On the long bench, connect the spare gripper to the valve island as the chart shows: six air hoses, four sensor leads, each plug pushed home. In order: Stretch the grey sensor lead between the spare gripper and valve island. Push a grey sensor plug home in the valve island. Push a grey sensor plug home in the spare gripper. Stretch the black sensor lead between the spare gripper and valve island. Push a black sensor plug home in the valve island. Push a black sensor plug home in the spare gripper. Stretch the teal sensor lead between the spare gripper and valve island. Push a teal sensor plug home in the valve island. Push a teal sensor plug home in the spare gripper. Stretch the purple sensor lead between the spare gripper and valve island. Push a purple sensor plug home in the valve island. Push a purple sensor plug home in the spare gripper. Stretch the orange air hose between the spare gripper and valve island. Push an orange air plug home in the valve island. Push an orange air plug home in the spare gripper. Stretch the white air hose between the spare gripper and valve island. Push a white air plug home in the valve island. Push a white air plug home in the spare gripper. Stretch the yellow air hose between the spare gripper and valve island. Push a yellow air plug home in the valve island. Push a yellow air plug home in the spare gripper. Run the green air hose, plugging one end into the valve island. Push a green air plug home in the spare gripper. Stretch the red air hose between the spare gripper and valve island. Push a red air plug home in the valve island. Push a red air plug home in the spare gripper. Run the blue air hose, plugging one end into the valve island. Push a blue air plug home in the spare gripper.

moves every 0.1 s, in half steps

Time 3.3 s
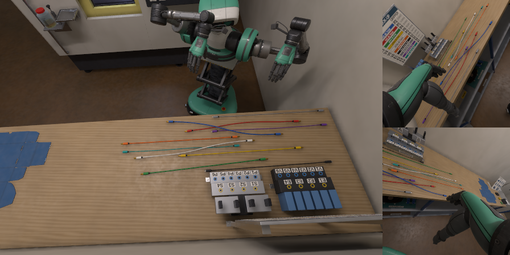C564 R506686434500600500454500411096t515488623i521606624m504606625r487607622l472604602e448659503 L602686418500600500546500589096t515512623i521394624m504394625r487393622l472396602e655705466

hold
Lm500502500
Li498500500m500519499r500511501l500502501
Li496500500m500544485r500542494l502524507
Li495500500m501555462r502563467l506554496
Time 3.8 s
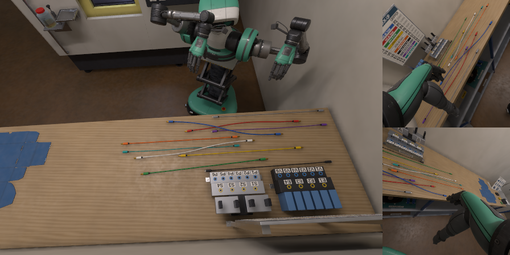C564 R506686434500600500454500411096t515488623i521606624m504606625r487607622l472604602e448659503 L602686418500600500546500589086t515512623i518395624m504428617r487423620l473411608e655705466

Lm502541456r503551448l507561468
Li498500500m502517469r502523457l505538455
Lm501504488l501511465
Lm500501494l500500486
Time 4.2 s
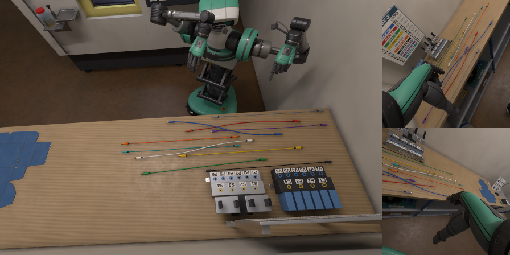C564 R506686434500600500454500411096t515488623i521606624m504606625r487607622l472604602e448659503 L602686418500600500546500589072t515512623i515395624m506456579r490461571l478462564e655705466

Lm500500495r500500498l500499494
Rm500498500 Lr500500498
Ri498500500m500481499r500489501l500498501 Lm500500499r500500498
Ri496500500m500456485r500458494l502476507 Lr500500498
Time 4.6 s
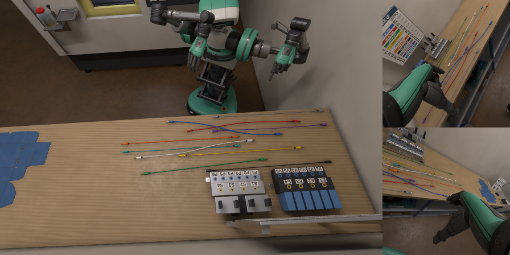C564 R506686434500600500454500411096t515488623i520606624m504594625r487599622l472602603e448659503 L602686418500600500546500589072t515512623i515394624m506456574r490461568l478461560e655705466

Ri495500500m502445462r502437467l506446496
Rm502459456r503450448l507439468 Lr500500498
Ri498500500m502483469r502477457l505462455 Lr500499499
Rl501489465 Lr500499499
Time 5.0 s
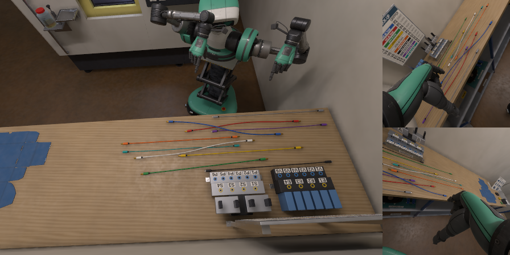C564 R506686434500600500454500411071t515488623i516605624m506544579r490540572l479538570e448659503 L602686418500600500546500589072t515512623i515394624m506457575r490460567l478461560e655705466

Rm500499494l500500486
Rm500500496r500500498l500501494
Rm500500497r500500498 B500500504
Rr500500498 B499501515
